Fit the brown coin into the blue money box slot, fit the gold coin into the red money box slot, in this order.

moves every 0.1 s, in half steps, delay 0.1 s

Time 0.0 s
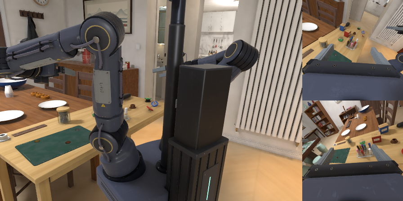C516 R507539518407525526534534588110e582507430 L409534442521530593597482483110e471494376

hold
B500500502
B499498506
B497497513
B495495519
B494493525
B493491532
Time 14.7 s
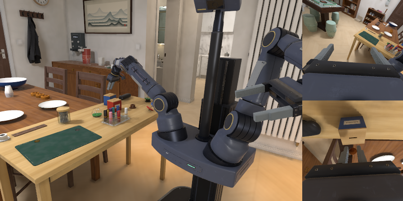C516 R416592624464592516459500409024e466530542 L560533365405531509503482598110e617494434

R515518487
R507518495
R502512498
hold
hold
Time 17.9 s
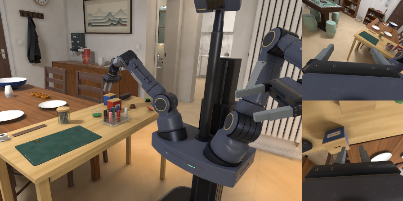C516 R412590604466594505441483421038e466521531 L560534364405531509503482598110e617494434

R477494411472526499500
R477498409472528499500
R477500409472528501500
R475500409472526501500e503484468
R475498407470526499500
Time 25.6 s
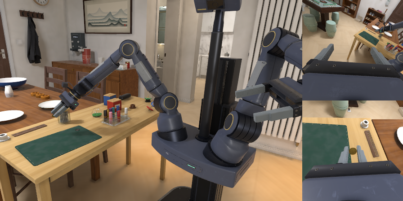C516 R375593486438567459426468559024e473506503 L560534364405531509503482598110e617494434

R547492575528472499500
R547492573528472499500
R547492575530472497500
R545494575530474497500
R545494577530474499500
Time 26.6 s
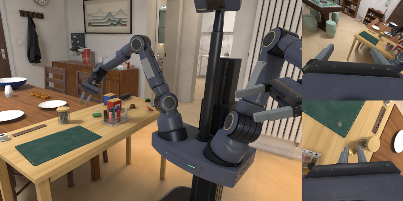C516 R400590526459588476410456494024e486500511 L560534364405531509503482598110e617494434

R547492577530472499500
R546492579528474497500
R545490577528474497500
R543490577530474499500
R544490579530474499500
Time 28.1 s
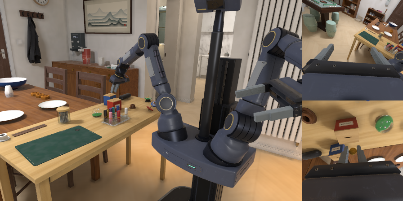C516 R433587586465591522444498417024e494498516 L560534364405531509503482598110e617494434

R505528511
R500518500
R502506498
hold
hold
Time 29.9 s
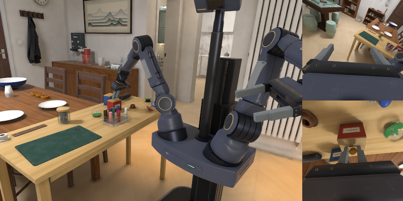C516 R434598586467591523444500417024e486501517 L560534364405531509503482598110e617494434

R500506500
R500506500
R502506500
hold
hold
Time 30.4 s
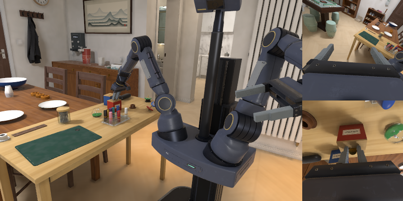C516 R434600586467591523444500417024e485502517 L560534364405531509503482598110e617494434

hold
hold
R500498500498500500514
hold
hold
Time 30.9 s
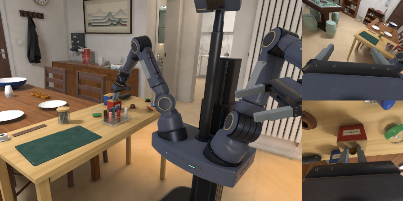C516 R434600586467592522444500417024e485502517 L560534364405531509503482598110e617494434

hold
hold
hold
R502478498502500500522
R502452496
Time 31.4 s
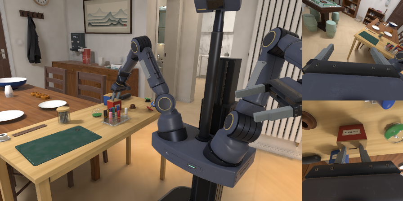C516 R434600586467592522444500417045e486501517 L560534364405531509503482598110e617494434

R509430491
R518424484
R524420476498500500500
R527424474
R524436476
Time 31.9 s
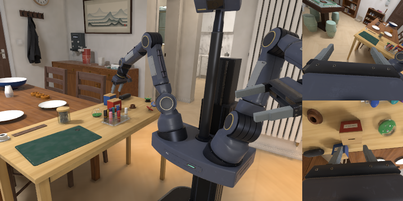C516 R437581582466591523444500417060e508494517 L560534364405531509503482598110e617494434

R520450480
R511472489
hold
hold
hold
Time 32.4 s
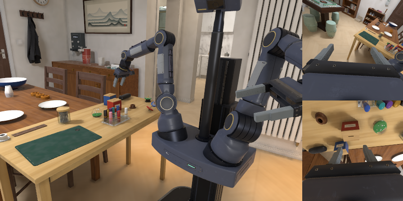C516 R441573579467592523444500417060e516494517 L560534364405531509503482598110e617494434

hold
hold
hold
hold
hold
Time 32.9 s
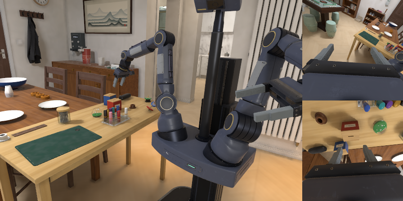C516 R440573579467592522444500417060e516494517 L560534364405531509503482598110e617494434

hold
hold
hold
hold
hold
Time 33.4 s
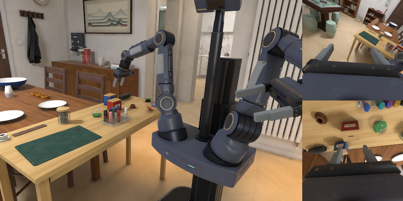C516 R440573579467592522444500417060e516494517 L560534364405531509503482598110e617494434

done
